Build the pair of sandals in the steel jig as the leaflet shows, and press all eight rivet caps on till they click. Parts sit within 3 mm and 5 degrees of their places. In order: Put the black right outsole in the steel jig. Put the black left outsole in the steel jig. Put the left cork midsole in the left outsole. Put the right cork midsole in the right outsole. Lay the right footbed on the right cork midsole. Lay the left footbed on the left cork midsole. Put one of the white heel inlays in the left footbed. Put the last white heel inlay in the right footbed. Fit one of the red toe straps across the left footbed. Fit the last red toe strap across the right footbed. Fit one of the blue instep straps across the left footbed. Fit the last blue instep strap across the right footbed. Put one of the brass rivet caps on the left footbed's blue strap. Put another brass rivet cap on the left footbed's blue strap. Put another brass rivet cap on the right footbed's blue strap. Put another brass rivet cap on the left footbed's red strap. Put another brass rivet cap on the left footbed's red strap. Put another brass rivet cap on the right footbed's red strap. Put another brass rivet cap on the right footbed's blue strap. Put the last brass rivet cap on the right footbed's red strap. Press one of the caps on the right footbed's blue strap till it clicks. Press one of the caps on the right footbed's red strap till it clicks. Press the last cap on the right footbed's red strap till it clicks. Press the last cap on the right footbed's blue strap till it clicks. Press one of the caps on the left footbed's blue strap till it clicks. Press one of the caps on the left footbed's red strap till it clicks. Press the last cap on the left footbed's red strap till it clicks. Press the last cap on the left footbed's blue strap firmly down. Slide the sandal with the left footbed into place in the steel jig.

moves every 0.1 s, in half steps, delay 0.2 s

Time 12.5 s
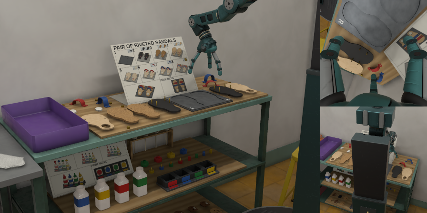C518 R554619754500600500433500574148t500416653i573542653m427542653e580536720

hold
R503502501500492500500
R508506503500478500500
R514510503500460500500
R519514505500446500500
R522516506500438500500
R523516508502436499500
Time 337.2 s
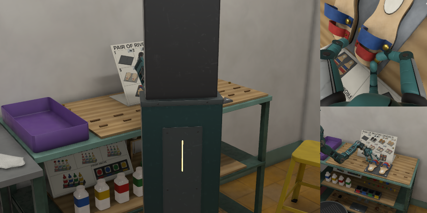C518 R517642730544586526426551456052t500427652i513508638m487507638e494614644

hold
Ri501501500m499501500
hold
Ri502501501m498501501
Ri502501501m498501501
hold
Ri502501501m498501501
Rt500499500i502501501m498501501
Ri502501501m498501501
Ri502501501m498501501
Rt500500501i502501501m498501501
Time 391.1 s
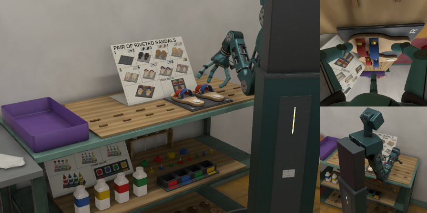C518 R559631747456586474507475404120t500435644i552530646m431540653e599622699

Rt500492501i512507498
Rt500492500i509505499
Rt500496500i506503500
Rt500511507i493496506m507496503
Rt500537514i477487515m523487508
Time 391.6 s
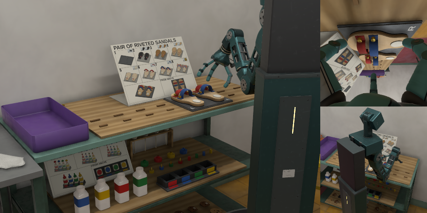C518 R559630747456586474507474404141t500424645i570540645m431540653e599622700

Rt500562511i456475516m537479510
Rt500576495i453473510m546474505
Rt500572478i469482504m533481501
Ri486492500m515491500
Rt500517489i492496499m507496499
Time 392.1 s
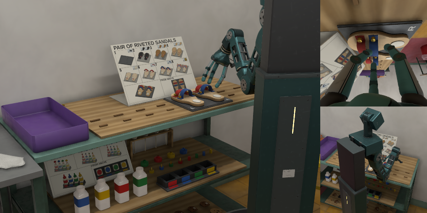C518 R559630747456586474507474404028t500512651i524514663m476514663e599622700

Rt500501499i493496496m506497496
Rt500491505i491495484m508495484
Rt500480511i495497466m505497466
Rt500478510i505503458m495503458
Rt500478509i509505469m492505469
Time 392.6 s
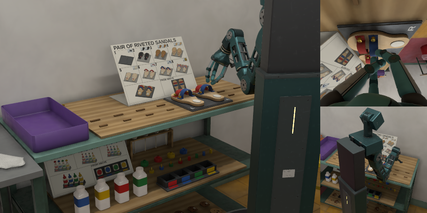C518 R559630747456586474507474404010t500521644i508505645m492505645e599622700

Rt500479511i501501481m499501481
Rt500490504i503502497m497502497
Ri502501497m498501497
Rt500502498
Rt500490502
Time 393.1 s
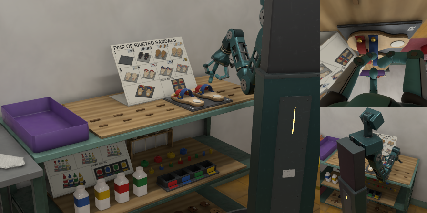C518 R559630747456586474507474404010t500501653i517510615m483510615e599622700

Rt500488503
Rt500488503
Rt500488502
Rt500477506
Rt500477505
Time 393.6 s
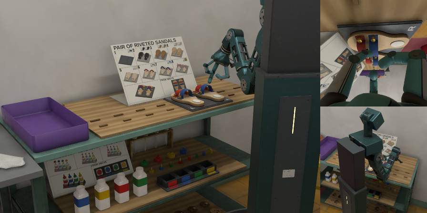C518 R559630747456586474507474404019t500487655i517510612m483510612e599622700

Rt500478503
Rt500481500
Rt500481499
Rt500482498
Rt500482497
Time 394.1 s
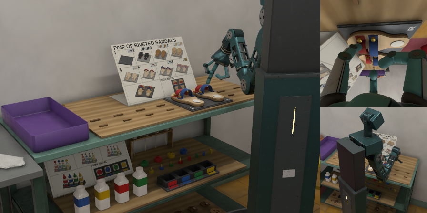C518 R559630747456586474507474404042t500451660i517510612m483510612e599622700

Rt500482496
Rt500482495
Rt500486495
Rt500492497
hold
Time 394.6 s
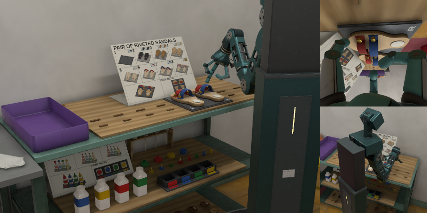C518 R559630747456586474507474404061t500423654i517510612m483510612e599622700

hold
hold
Rt500501500
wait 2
Rt500501500
hold
Rt500501500
hold
R498498501t500501500
R493496505498508505500
R484490509494518511500
R473484513491530519500t500501500
R465476521488538524500
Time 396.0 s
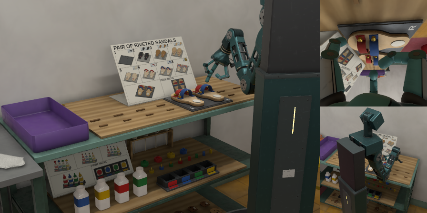C518 R558629748453584475504474404062t500422652i517510612m483510612e599622700

R459468528487546531500
R458462535484552535500
R460458538483554537500
R463456541482552540500
R469454545483550542500
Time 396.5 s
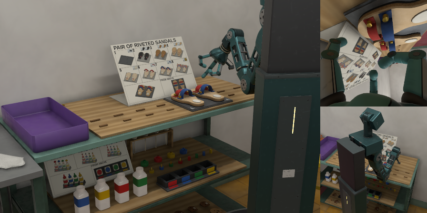C518 R547621755426567489476459412061t500423652i517510612m483510612e599622700

R476454547480550541500
R483452548480550541500
R487452548481548543500
R494452548481546543500t500501500
R500454548481544543500
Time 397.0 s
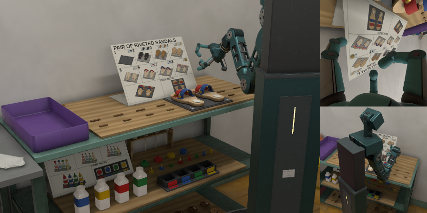C518 R540608768409536519461434436061t500423652i517510612m483510612e599622700

R506454547481544543500
R512458545481542543500
R516460543481540544500
R519464542481538544500
R523466540481536543500
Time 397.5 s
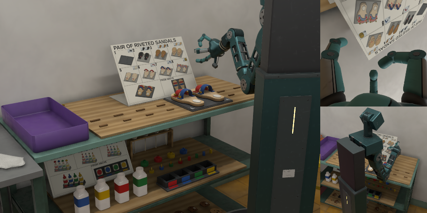C518 R541595781414507550471412463061t500424652i517510612m483510612e599622700

R526470537481536543500
R530472535481534543500
R533476532481532543500
R534478529481532543500
R535482527481530543500
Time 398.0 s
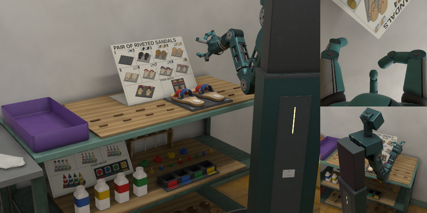C518 R549586792438488577503401487061t500424652i517510612m483510612e599622700

R534486525481530543500
R536490524481528544500
R536494520481528544500
R537498517480528545500
R537500515480528547500
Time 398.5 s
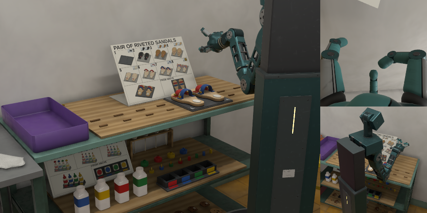C518 R558583799464483592536407497061t500424652i517510612m483510612e599622700

R536502513479526550500
R535508512477526550500
R534510510476526553500
R533514506477526555500
R529518503476526557500
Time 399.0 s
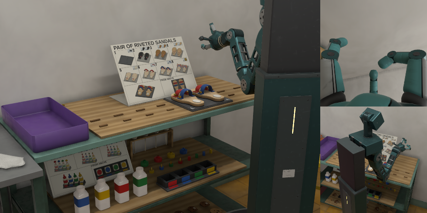C518 R569584803493493600572431500061t500424652i517510612m483510612e599622700

R524524501474526558500
R519524499475524560500
R514526497475522560500
R508528494476520562500
R501528493474520563500
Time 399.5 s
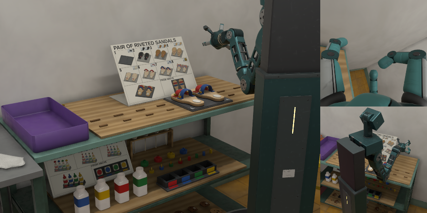C518 R576590803513517598597475491061t500424652i517510612m483510612e599622700

R496528491474518563500
R489524489476516562500
R484524487476514562500
R479518485475512560500
R475516486475512560500
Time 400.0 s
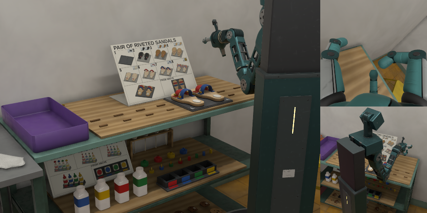C518 R575598800510546588593527475061t500424652i517510612m483510612e599622700

R471510486476510562500
R466508486476510562500
R466502486479508554500
R469500487482504546500
R475498491487502538500
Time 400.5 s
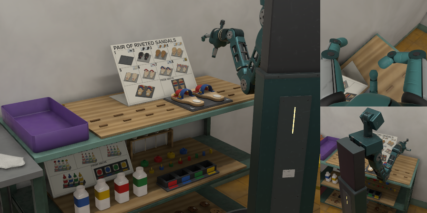C518 R567601796487564576564563457061t500424652i517510612m483510612e599622700

R482498494489502526500
R492498497495502513500
R497498499
hold
R500500500500500500500
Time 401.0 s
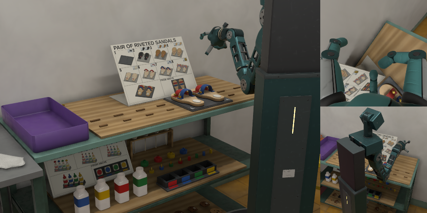C518 R562601794473566570546573450061t500424652i517510612m483510612e599622700

R501502497
R507512484
R514522466
R521534446
R525540434
R522538439
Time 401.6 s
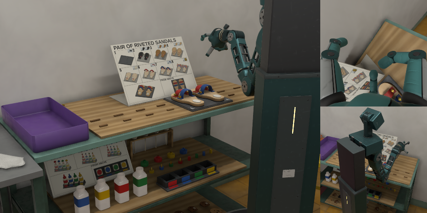C518 R563604790473566570546573450061t500424652i517510612m483510612e602625693

R518530454
R510518477
hold
hold
hold
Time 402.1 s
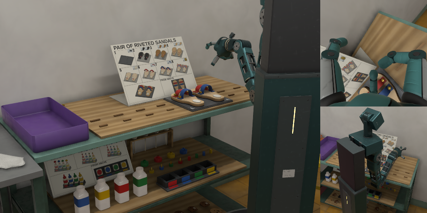C518 R568611778473566570546573450061t500424652i517510612m483510612e606629680

hold
B500500495
B500500487
R500500500 B500500476
B500500466
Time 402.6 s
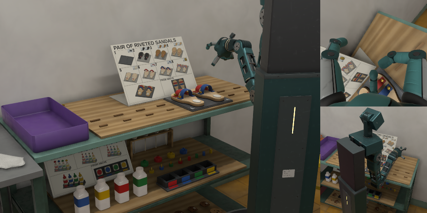C518 R571611779475566571545573449061t500424652i517510612m483510612e606629680

R502500499 B500500457
R503500501 B500500449
R503500501 B500500441
B500500435
R502500499 B500500429
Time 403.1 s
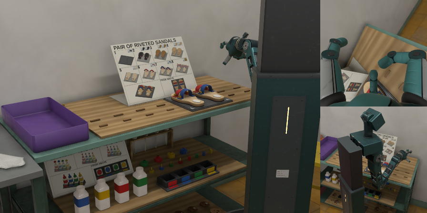C518 R595611784487566574535573441061t500424652i517510612m483510612e612629681

B500500424
B500500419
B500500416
B500500415
B500500415
